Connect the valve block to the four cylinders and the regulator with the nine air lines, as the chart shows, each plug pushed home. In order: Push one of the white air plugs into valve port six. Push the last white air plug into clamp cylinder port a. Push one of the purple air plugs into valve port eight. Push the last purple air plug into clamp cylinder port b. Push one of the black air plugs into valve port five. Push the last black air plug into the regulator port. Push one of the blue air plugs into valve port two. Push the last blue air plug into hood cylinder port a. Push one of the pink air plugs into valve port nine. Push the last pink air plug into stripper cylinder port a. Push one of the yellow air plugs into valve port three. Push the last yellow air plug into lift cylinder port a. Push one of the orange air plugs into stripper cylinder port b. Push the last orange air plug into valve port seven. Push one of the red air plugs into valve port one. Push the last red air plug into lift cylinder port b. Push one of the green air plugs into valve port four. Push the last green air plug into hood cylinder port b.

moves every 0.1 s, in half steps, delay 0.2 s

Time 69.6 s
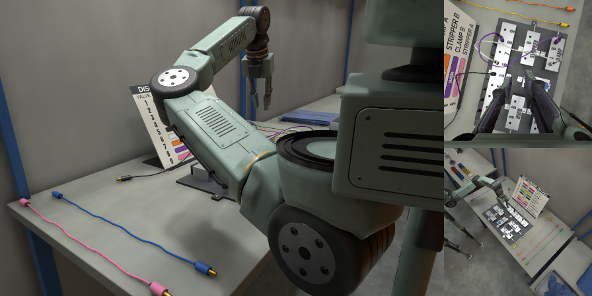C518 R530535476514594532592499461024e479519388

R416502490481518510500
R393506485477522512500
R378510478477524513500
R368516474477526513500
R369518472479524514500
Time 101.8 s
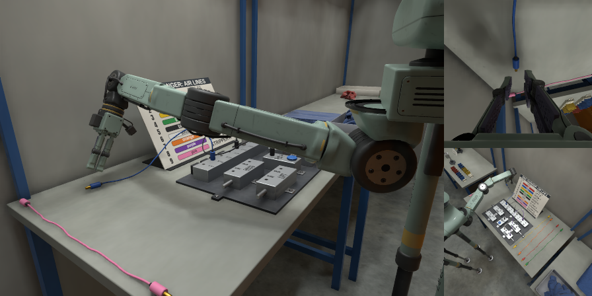C518 R406572442470586458565486425024e490529405

R498554498
R500548498
R502536498
R500522498
R500510498
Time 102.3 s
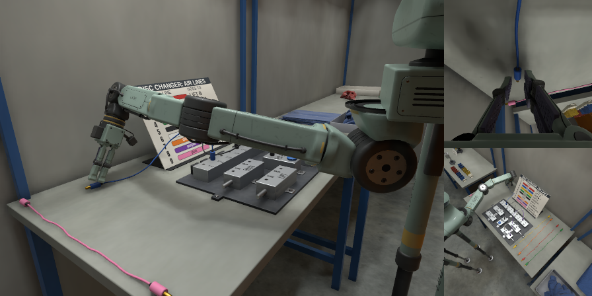C518 R407582441470586458565486426024e489534403

R500504500
hold
R500502500498500500476
hold
hold
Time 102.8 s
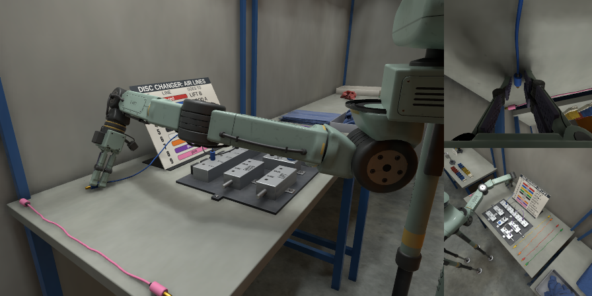C518 R407584441470586458565486426024e488535403

hold
hold
hold
hold
hold
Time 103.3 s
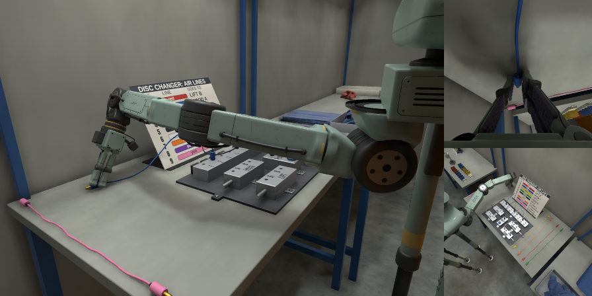C518 R407584441470585457565485426015e489535403

R497482503502500498500
R497462505505500497500
R500446502505502497500
R504444499505504497500
R509446496507504495500
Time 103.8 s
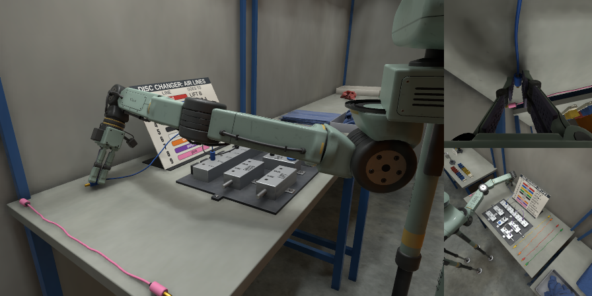C518 R406578442472587459565486425014e489532405

R511446494508506493500
R514444491508506493500
R517440489508508493500
R527428487513510488500
R542418486516512483500
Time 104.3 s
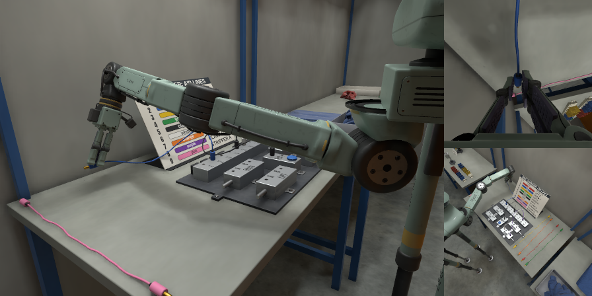C518 R409565440474590466560488421014e490524399

R564416485522512474500
R589424486528514465500
R607438488532514456500
R621448489534512448500e507478436
R629458490531512441500e519466441
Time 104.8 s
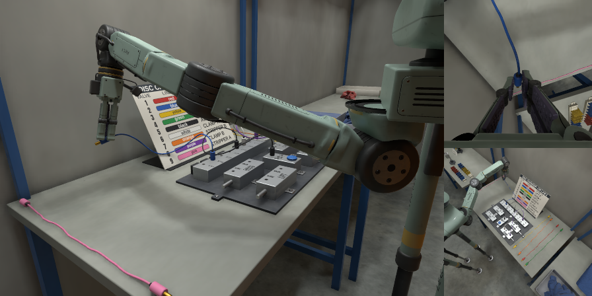C518 R425545437490599486549492413014e492514384

R635464492529512439500e525460438
R634470494529512439500e521472437
R634474494530510437500e516490436
R632480493526512436500e507514436
R634488496524512436500e500534434
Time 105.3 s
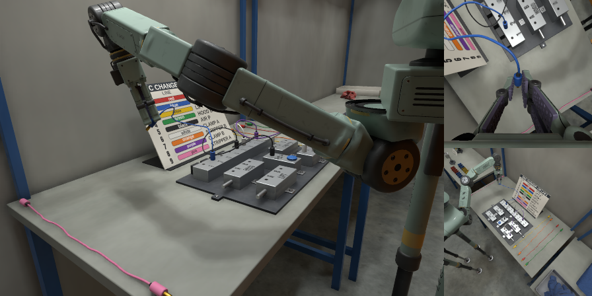C518 R462535434543589512535496406014e497507367

R631504497521512439500e496552432
R619522499517510446500e495562436
R602546501513508456500e494566443
R574568506511506470500e492562460
R551582511506504483500e491556474
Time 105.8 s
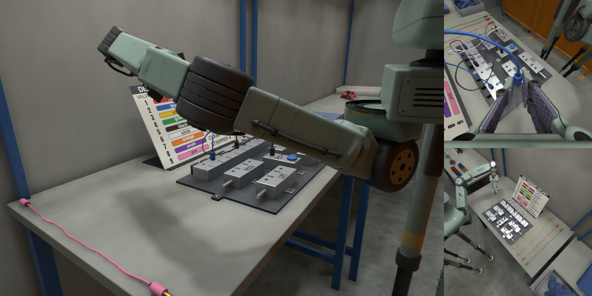C518 R494538434580557519524498403014e497518350

R532586511e494546482
R518574510e494536491
R515562507e495528493
R509542506
R507528504
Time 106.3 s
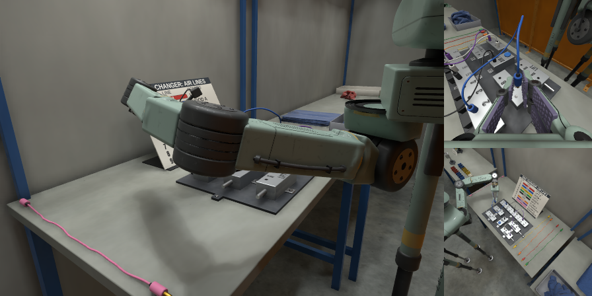C518 R502556436585550518522499402014e495530346

R503516503
hold
hold
hold
hold
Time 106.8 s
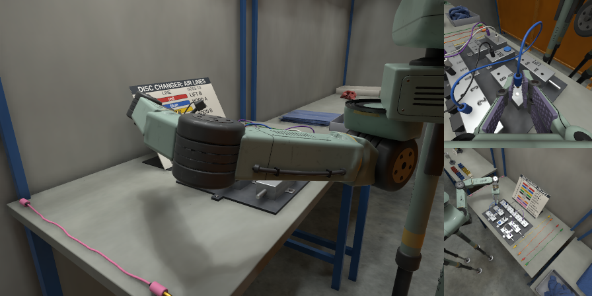C518 R503561436584550519522499403014e495531346

R496510499
R494524501
R496534501
R498536502
R500530500e500506498
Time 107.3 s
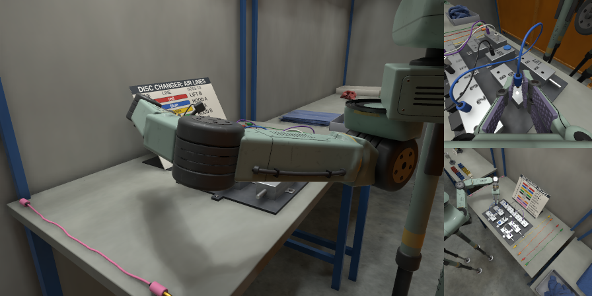C518 R502565437584550519522499403014e494534346

R500522500e500502500
R500514500
R500514500
R500516500
R500518500499500504500
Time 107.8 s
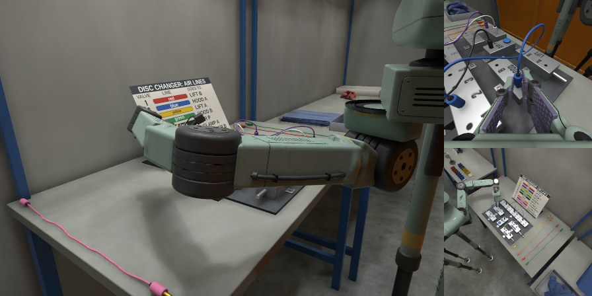C518 R502571437584550519522499403014e494536346

R500514500494500517500
R500514500491500533500
R500514500489500543500
R500516500489500545500
R502516500489500545500e524432495
